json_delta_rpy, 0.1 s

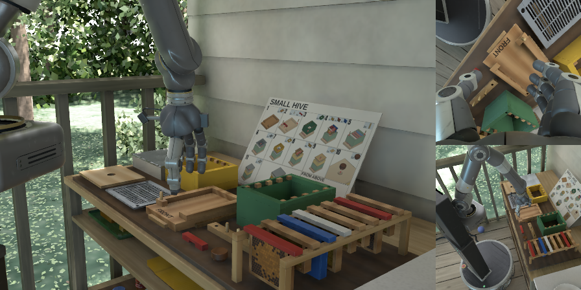R 419 -218 134, 10 2 -99, 99 10 10, 101, tips 0 -68 176, 30 57 178, 0 56 178, -30 56 178. Base. Camera -542 -611 445, 93 30 -23, 30 -95 0

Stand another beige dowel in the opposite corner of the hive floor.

{"arm": {"position": {"x": -6.1, "y": -13.1, "z": 7.1}, "rotation": {"roll": 0.1, "pitch": -0.1, "yaw": -3.1}, "grip": 0.54, "thumb": {"thumb_x": 0.0, "thumb_y": 3.1, "thumb_z": 0.2}, "index": {"index_x": 0.0, "index_y": -3.9, "index_z": 0.0}, "middle": {"middle_x": 0.0, "middle_y": -3.7, "middle_z": 0.0}, "ring": {"ring_x": 0.0, "ring_y": -3.7, "ring_z": 0.0}}}
